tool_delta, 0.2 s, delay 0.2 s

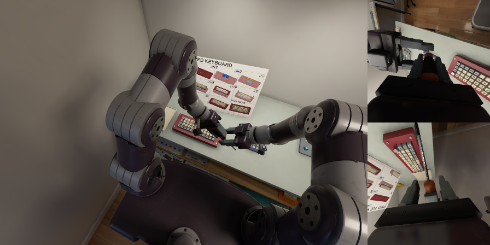R 181 678 312, -64 71 28, -41 -1 -91, 50. L 161 663 320, 65 70 -30, -64 71 29, 30. Base. Head 24 60. Camera 1751, 0 87 50, 100 0 0

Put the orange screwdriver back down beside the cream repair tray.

R500501500500500500460 L500500500500500500470 B500500500
